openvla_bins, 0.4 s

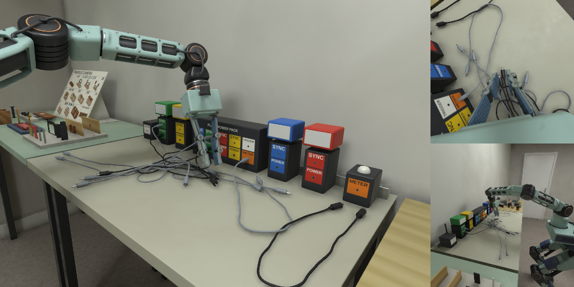R -10 39 748, 18 98 -11, -88 12 -46, 22. Base. Camera 312, 2 -96 -27

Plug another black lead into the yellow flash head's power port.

136 145 117 128 137 131 41 128 128 128
